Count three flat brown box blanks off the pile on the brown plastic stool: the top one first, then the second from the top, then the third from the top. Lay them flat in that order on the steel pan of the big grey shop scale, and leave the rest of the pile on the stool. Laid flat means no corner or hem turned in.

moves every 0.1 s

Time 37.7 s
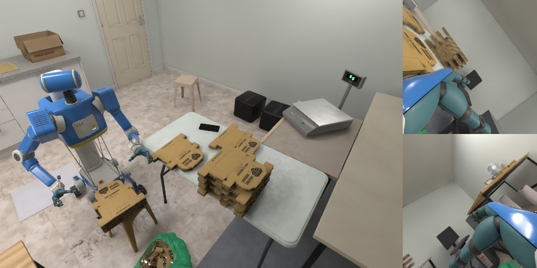C538 R289790463597485481478475406096t515488623i521606624m504606625e192761531 L405738492491483402400502509096t515512623i521394624m504394625e357778612

R500498501 L500498501
B496500498
B485499493
L498498502 B470499487
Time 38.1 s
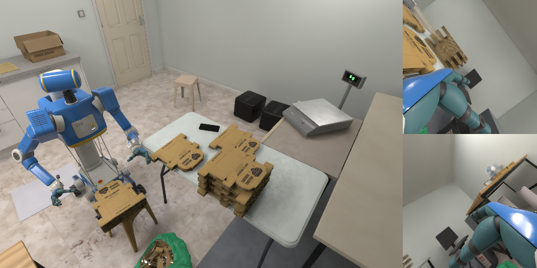C538 R285790465597485479476475406096t515488623i521606624m504606625e189761533 L401739492489484402401501511096t515512623i521394624m504394625e355778613

B457498482
R497498502 B448498477
B442499474
B441499474
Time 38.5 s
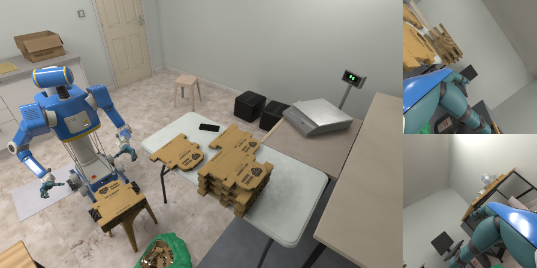C538 R257790480595485473470475408096t515488623i521606624m504606625e169761552 L376738498482483403402501518096t515512623i521394624m504394625e339778621

B445498476
B454498479
B465499484
B479500491
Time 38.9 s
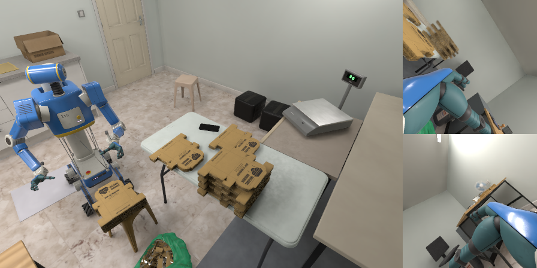C538 R236790493593485467464475410096t515488623i521606624m504606625e151761572 L355738504477483404403502523096t515512623i521394624m504394625e325778629

hold
hold
hold
hold
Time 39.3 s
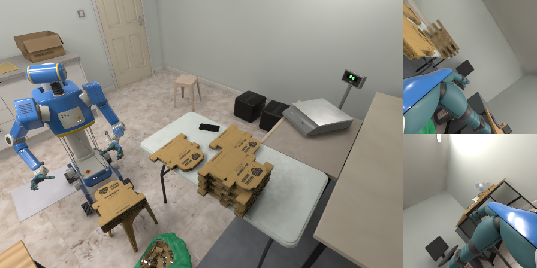C538 R236790493593485467464475410096t515488623i521606624m504606625e149761574 L356738504477484404403501523096t515512623i521394624m504394625e324778630

hold
hold
hold
hold
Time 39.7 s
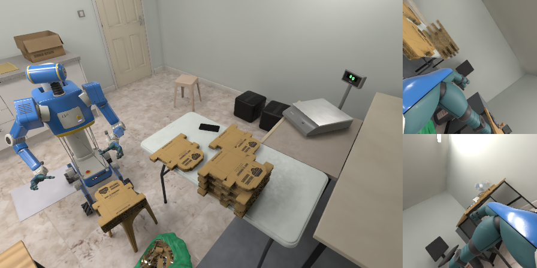C538 R236790493593485467464475410096t515488623i521606624m504606625e149761574 L355738504477483404403501523096t515512623i521394624m504394625e324778630

hold
R501498499499497502500t500502501i500498501m500498500 L496503502503500497500t500498501i500502501m500502500
R503498497498493504500t500512501i500488501m500488500 L493507503506499494500t500489501i500512501m500512500
R505497495497490507500t500511501m500488500 L490512505509499491500t500489501
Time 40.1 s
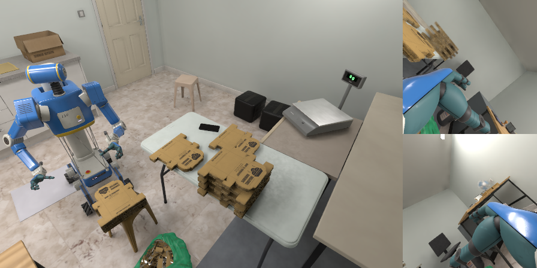C538 R237789493595487471469473409095t515492624i521601625m504603625e148760571 L354740505477488404403504523096t515508624i521399625m504397625e325778632

R506496494497488509500t500506500i500495500m500489500 L488514505510499489500t500494500i500505500m500511500
R507495494496487510500t500504500i500497500 L487516506512499487500t500496500i500503500m500505500
R508495493496486511500t500507501i500495501m500498500 L486518506513498486500t500496500i500503500m500501500
R509495493495486512500t500503500i500497500m500499500 L486519507513498486500t500488501i500509501m500503500e509496513
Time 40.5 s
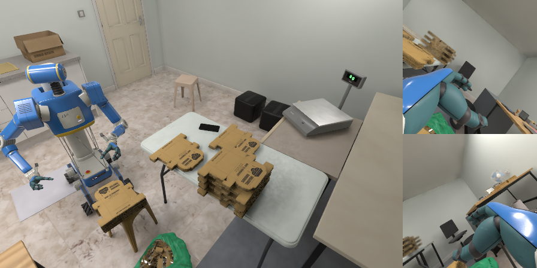C538 R240789491599500489490466407076t515501625i521593626m504592625e143753559 L350747507478507403404517523077t515500624i521407626m504408625e327777637

R510494493494487513500t500507500i500497500m500497500 L485519506513499486500t500496500i500501500m500502500e509496512
R510494493494488514500t500499499i500501499m500499500 L486518506513499486500t500501500m500501500e509496510
R509494493493490514500t500498500 L486518506513498486500m500499500e507496507
R510494494493491515500m500501500 L485518506513498486500e506496506
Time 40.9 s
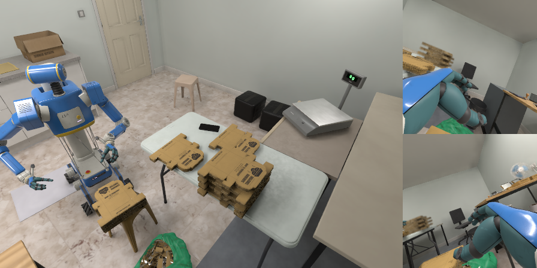C538 R245787488597521506515457411073t515503624i521591625m504591625e140745547 L344757510485531406409534525074t515497625i521409626m504409625e330776641

R510494494492491515500m500501500 L485518506514498487500e505497505
R511494494491492515500 L485518506514499487500
R511493494491493515500 L485519506513499486500
R511493495491495515500 L485519506513499486500
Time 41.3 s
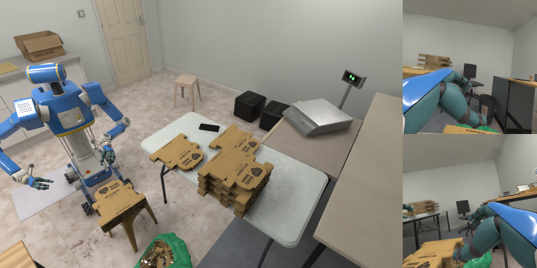C538 R249786486589543513534453418075t515502625i521592625m504591625e140737538 L339766513495549413416546531074t515498625i521408626m504408625e331775643

R511493496489496515500 L484519506513498486500
R511494496488497515500 L485519505513498486500e502499497
R511494496488498515500 L485519505513498486500
R512494496488499514500 L485519505514499487500
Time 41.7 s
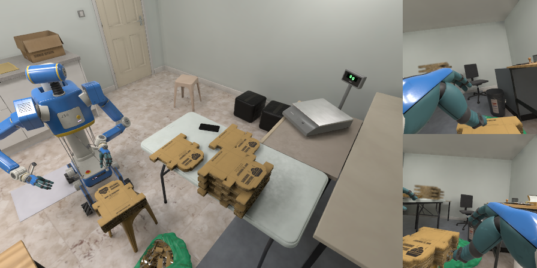C538 R253785484579561509546450427075t515502625i521592625m504591625e140734534 L334774515507562422424555536074t515498625i521408626m504408625e331775642

R512494496487500513500 L484519505514499487500
R512494497486501512500 L484520505513498486500
R511495497486502511500 L485520505513498486500
R511495497485503510500 L485520506513498487500e496502491
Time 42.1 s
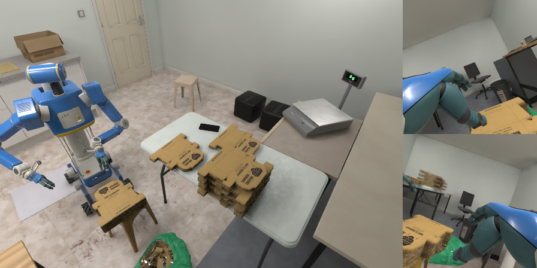C538 R258783481566575493556446437075t515502625i521592625m504591625e141739536 L328784518524573436436561547074t515498625i521408626m504408625e328777640

R512495498485504509500 L485520505513499487500
R512495498485505508500 L486518504512499488500
R511496498485506507500 L488516504511499489500
R509496498485506506500 L490513504509499491500
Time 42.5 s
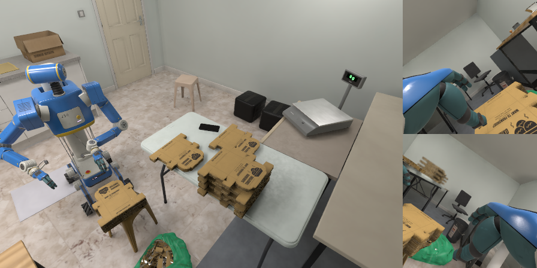C538 R262782479555579473558440445075t515502625i521592625m504591625e147753543 L323791521538577449446563556074t515498625i521408626m504408625e326778636

R508496498487505505500 L492510503507499493500
R507497498489504504500 L495505502504499496500
R506498499492503502500
R503499500495502501500
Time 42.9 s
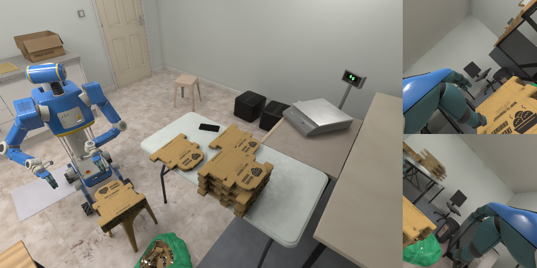C538 R265781478550577460558436450075t515502625i521592625m504591625e154762549 L322794522542578453449563558074t515498625i521408626m504408625e324778635

R500499501
R499499501
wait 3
L499499500
R499499501
hold
L499498500
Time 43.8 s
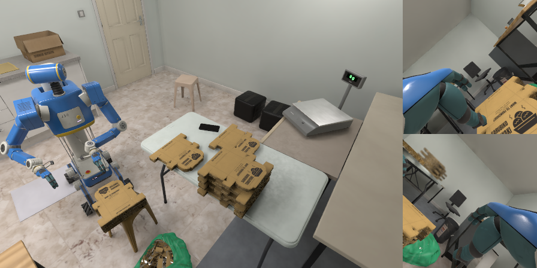C538 R265781478549577458558436450075t515502625i521592625m504591625e154763551 L322794521542578453448563558074t515498625i521408626m504408625e324778635

hold
hold
hold
L499513497
L498528494501500501500e496502495
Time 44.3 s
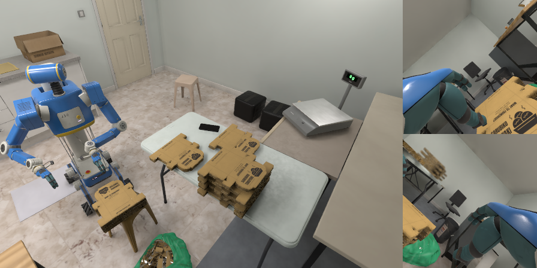C538 R265781478549577458558436450075t515502625i521592625m504591625e154763551 L322795521542578453448563558074t515498625i521408626m504408625e324779635

L498540492e494502492
L498544491501500501500e492502490
R499499500 L498547492501499501500e489503489
L498547493
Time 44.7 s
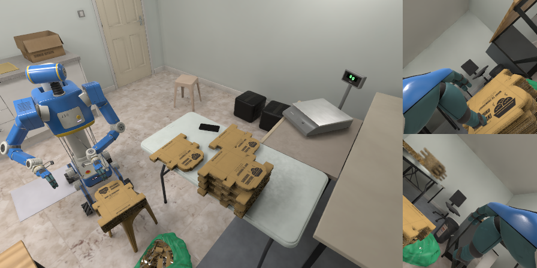C538 R265781478549577458558436450075t515502625i521592625m504591625e154763551 L321813518541579455447561559074t515498625i521408626m504408625e320780631

L498542495501500501500
L499537497
L499529499
L499522500
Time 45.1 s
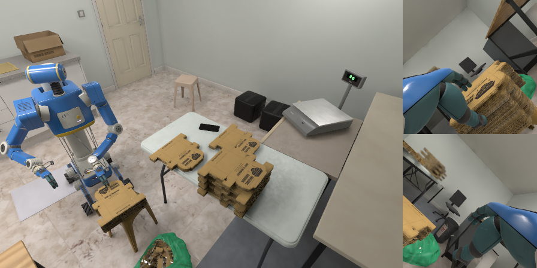C538 R265781478549577458558436450075t515502625i521592625m504591625e154763551 L321829516541580455447560559074t515498625i521408626m504408625e316781628

L499514500
L499509500
L499505500
L500504500
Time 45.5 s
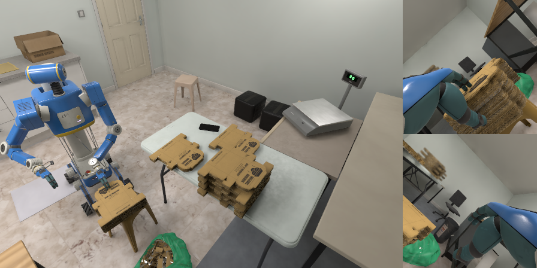C538 R265781478549577458558436450075t515502625i521592625m504591625e154763551 L321833516541580455447560559074t515498625i521408626m504408625e314781626

L499502501
L498500503
L494499507
L490499510e500501506
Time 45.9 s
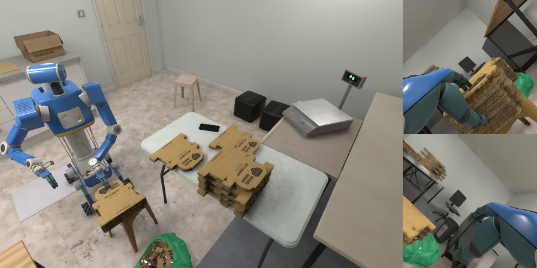C538 R265781478549577458558436450075t515502625i521592625m504591625e154763551 L320834517541580455446560559075t515498625i521408626m504408625e314781627

L488499512
L488499513i500501500
L488499513
L489499512
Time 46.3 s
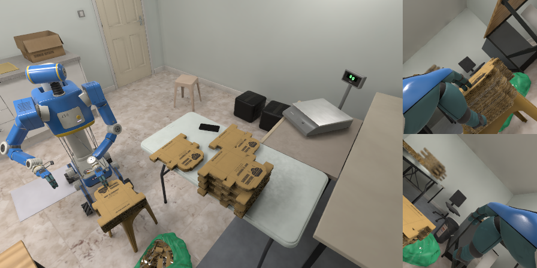C538 R265781478549577458558436450075t515502625i521592625m504591625e154763551 L315834522540580455447560559075t515498625i521408625m504408625e313782631

L493499508
L496499504
L498494501
L499490501
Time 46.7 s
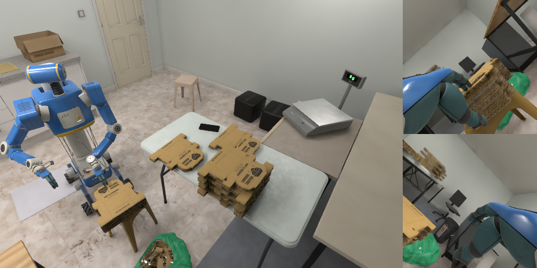C538 R265781478549577458558436450075t515502625i521592625m504591625e154763551 L313834524541580455446560559075t515498625i521408625m504408625e312782633

L500491500
hold
hold
hold
L499495500
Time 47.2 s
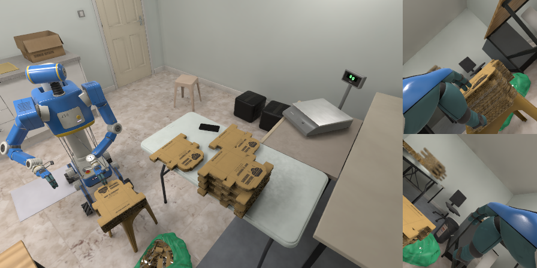C538 R265781478549577458558436450075t515502625i521592625m504591625e154763551 L313832524541580455446560559075t515498625i521408626m504408625e313782634

L501492498
L512493488
L521497478
L517503482
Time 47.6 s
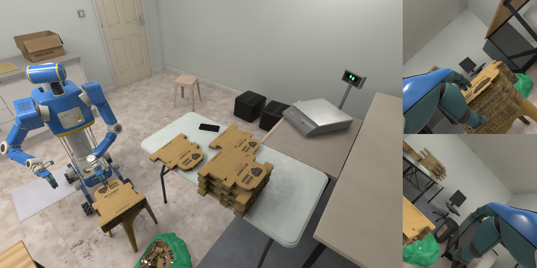C538 R265781478549577458558436450075t515502625i521592625m504591625e154763551 L317830520541580455447560559075t515498625i521408626m504408625e314782630

L507507492
L501508500
L499507501
L499506501e501499496
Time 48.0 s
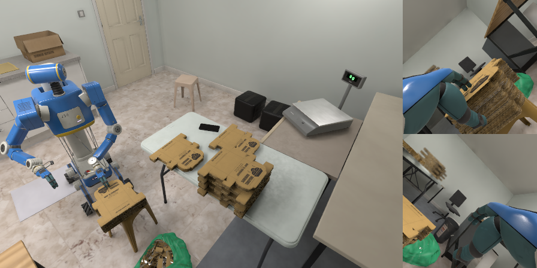C538 R265781478549577458558436450075t515502625i521592625m504591625e154763551 L319833518541580455446560559075t515498625i521408626m504408625e314781628

L499505500
L499503501
L498501502
L495500506
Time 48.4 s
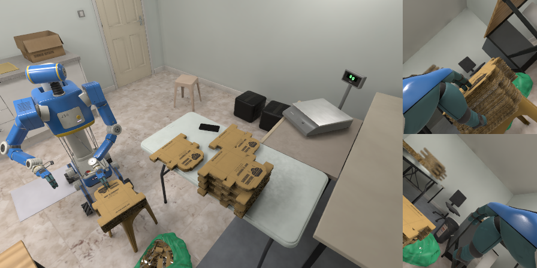C538 R265781478549577458558436450075t515502625i521592625m504591625e154763551 L319835518541580455447560559076t515498625i521408625m504407625e314781627

L492500509
L490500511
L489499511m500502500
L490499510
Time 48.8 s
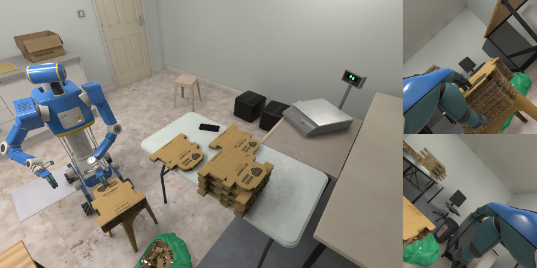C538 R265781478549577458558436450075t515502625i521592625m504591625e154763551 L315835522541580455447560559076t515498625i521407625m504407625e313782631

L491500509i500502500
L494500507m500502500
L496499504
L498494502i500502500
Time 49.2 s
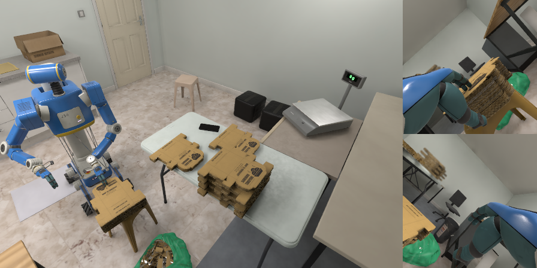C538 R265781478549577458558436450075t515502625i521592625m504591625e154763551 L313835524541580455447560559075t515498625i521408625m504408625e312782633

L499489501m500502500
L500490500m500501500
Li500499500m500499500
L500498500
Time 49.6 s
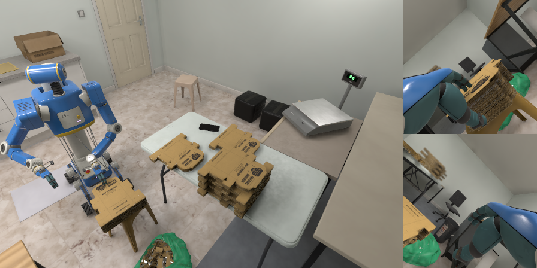C538 R265781478549577458558436450075t515502625i521592625m504591625e154763551 L313832525541580455446560559075t515498625i521409625m504409625e312782634

hold
hold
L500498500498500498500t500496500i500506500m500505500
L500497500495500495500
L499497500494500494500t500496500m500505500
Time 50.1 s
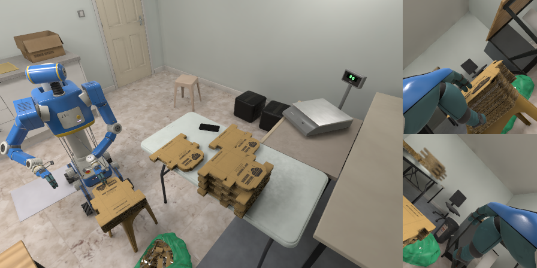C538 R265781478549577458558436450075t515502625i521592625m504591625e154763551 L313831524544576452449565557067t515495625i521414625m504412625e312782634

L499497500494500494500t500496500i500505500m500505500
L500497500494500495500t500496500i500505500m500505500
L500497500494500494500t500496500i500505500m500505500
L500497500494500494500t500496500i500505500m500505500
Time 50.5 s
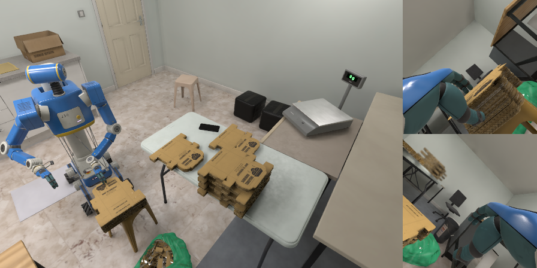C538 R265781478549577458558436450075t515502625i521592625m504591625e154763551 L313830524549568446454573551057t515491625i521419625m504418625e311783633

L500497501494500494500t500496500i500505500m500505500
L500497500494500495500t500496500i500505500m500505500
L500497500494500494500t500496500i500505500m500505500
L500498500494500494500t500496500i500505500m500505500
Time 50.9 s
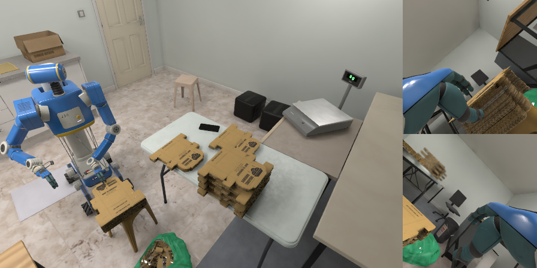C538 R265781478549577458558436450075t515502625i521592625m504591625e154763551 L314829524554559440460581544046t515486625i521425625m504424625e311782631

L500498501494500494500t500496500i500505500m500505500
L500497500494500495500t500495500i500505500m500505500
L500497500495500495500t500495500i500505500m500505500
L500498500496500497500t500495500i500505500m500505500
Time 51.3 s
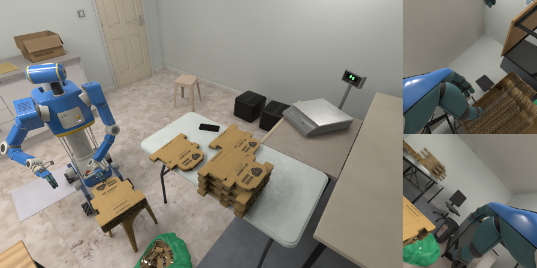C538 R265781478549577458558436450075t515502625i521592625m504591625e154763551 L314828524558551436466586538036t516481625i521431625m504430625e310782628

Lt500495500i500505500m500505500
Lt500495500i500505500m500505500
Lt500495500i500505500m500505500
Lt500495500i500505500m500505500
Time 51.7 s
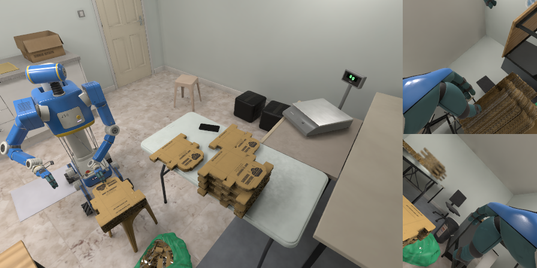C538 R265781478549577458558436450075t515502625i521592625m504591625e154763551 L314828524558550436466587537023t516475625i521437625m504437625e309782628

Lt499495500i500505500m500505500
Lt499494500i500505500m500505500
Lt500494500i500505500m500505500
Lt500494500i500505500m500505500
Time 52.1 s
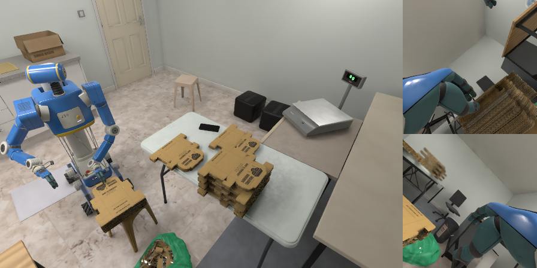C538 R265781478549577458558436450075t515502625i521592625m504591625e154763551 L314828524558550436466587537010t515468625i521443626m504443626e309782628

L500498500t500494500i500505500m500505500
L500493500t500494500i500506500m500506500
L500486500t500494500i500506500m500506500
L500477499t500494500i500506499m500506500
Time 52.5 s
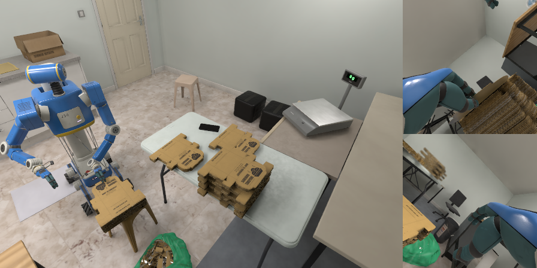C538 R265781478549577458558436450075t515502625i521592625m504591625e154763551 L314824523558550436466587537000t515463625i521448626m504449626e310782629

L502468498t500493499i500505498m500505499e514498508
L503458496t500493499i500503499m500502499e517496509
L505449495501500500500t500491497i499505498m500504498e517496509
L507444493t501486495i499507497m500505497e515496507
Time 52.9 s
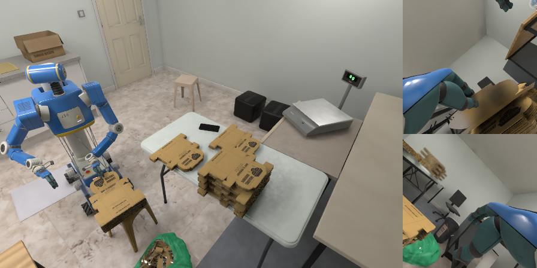C538 R265781478549577458558436450075t515502625i521592625m504591625e154763551 L316807522558551436466586538000t515463626i521450625m504450626e317781633

L508442491501500500500t501484495i499509497m500506497e515495502
L511441489501500501500e514494497
L512442487501500502500e513494492
L514443484501500502500e513494487
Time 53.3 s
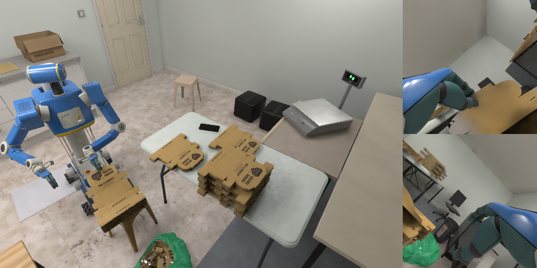C538 R265781478549577458558436450075t515502625i521592625m504591625e154763551 L321784517557553437464585539000t515462626i522450626m504452626e322779632

L515444483502500502500t501485495e512493482
L516443484502500502500e513491479
L515442486502500501500e513489477
L514442489502500501500e512488475
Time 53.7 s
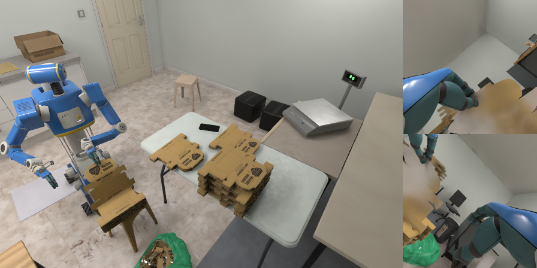C538 R265781478549577458558436450075t515502625i521592625m504591625e154763551 L327762510555557439462582542000t515462626i522450626m504452626e327776624

L512441491502500502500e511487473
L510441494502500502500e511485471
R500499501 L508439496502500502500e511483469
R507500506 L508439498e510481468
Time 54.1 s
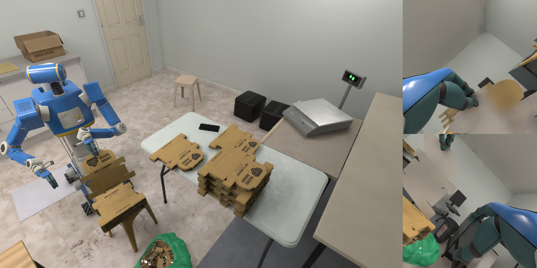C538 R265781478549577458558436450075t515502625i521592625m504591625e154763551 L331738508553561441459580545000t515462626i522450626m504452626e332770613

R515502512 L507439499501500501500e509478467
R524504519500501500500 L506440502502500501500e509476466
R530505523500502500500 L507440504502500502500e515469467
R535506527500503500500 L509441509e517466471
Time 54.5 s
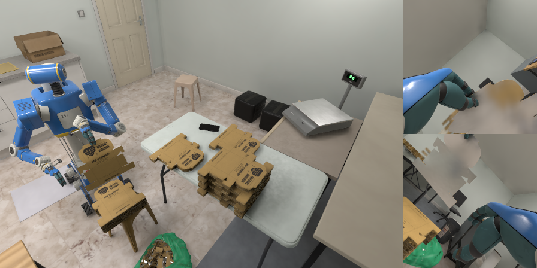C538 R276783486548577457557436449075t515502625i521592625m504591625e163771555 L334714508552563443458577547000t515462626i522449626m504452626e336760599

R540506530500503500500 L513442515501500501500e517467477
R542507532501503500500 L517447523502500501500e515472484
R542507532500503500500e547519530 L521452529502500502500e515474490
R541507532500503501500e541513521 L524457533e517477497
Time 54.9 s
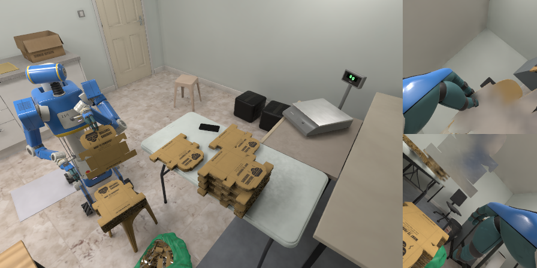C538 R293787498546577455555436446075t515502625i521592625m504591625e182781568 L342694518550566444456575549000t515462626i522449626m504452626e342748592

R541507532500503501500e535509510 L526462537501499501500
R541507532501502500500e532507500 L528467540
R541507531501502500500e530506494 L529470542501500500500
R537507528500502500500e528504489 L530474544501500500500e524484519
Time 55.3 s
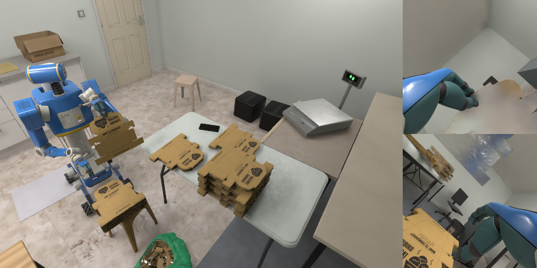C538 R310790510543578454554437444075t515502625i521592625m504591625e195785570 L355681534550567445455574550000t515462626i522449626m504452626e350740594

R532506525500502500500e525503487 L530477545501500501500e523486522
R524504520500502500500e521502486 L531480546
R518503515e517501486 L530482546501500501500
R509501508e510500490 L528486542
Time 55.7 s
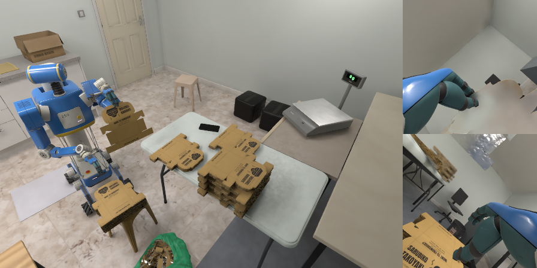C538 R320792517542578453552437443075t515502625i521592625m504591625e204785565 L368674552548569446454573551000t515462625i522449626m504452626e358735602

Re504500495 L524488536
L519491529
L513493522
L507496512
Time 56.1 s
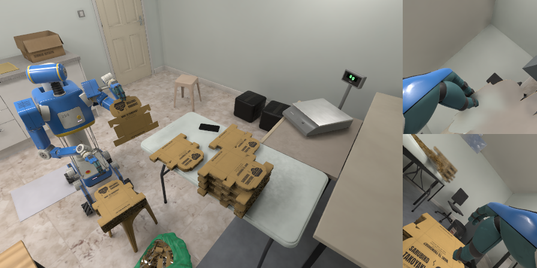C538 R320792518542578453553437443075t515502625i521592625m504591625e204785563 L376671563548569446454573551000t515462625i522449626m504452626e362734608

hold
hold
hold
hold
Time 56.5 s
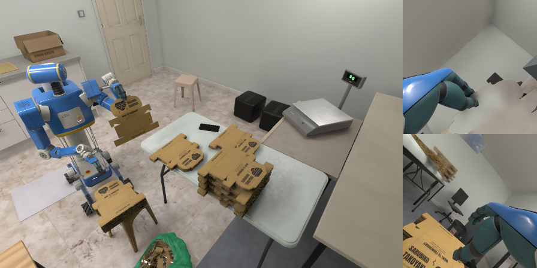C538 R320792517542578453553437443075t515502625i521592625m504591625e204785563 L377671563548569446454573551000t515462625i522449626m504452626e362734608

hold
R499499499 L497498500
L497498500501500500500
hold
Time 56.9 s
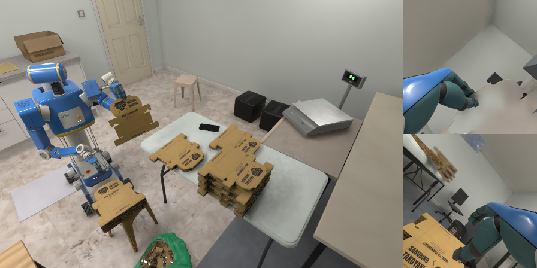C538 R320792517542578453553437443075t515502625i521592625m504591625e204785563 L376671563548569447454572552000t515462625i522449626m504452626e362733608

L498499500500500500500
hold
hold
hold
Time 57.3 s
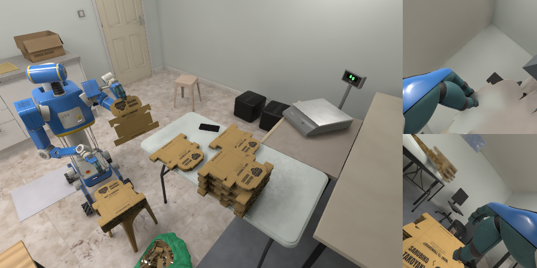C538 R320792517542578453553437443075t515502625i521592625m504591625e204785563 L376671563548569446454572551000t515462625i522449626m504452626e362733608

hold
hold
hold
hold
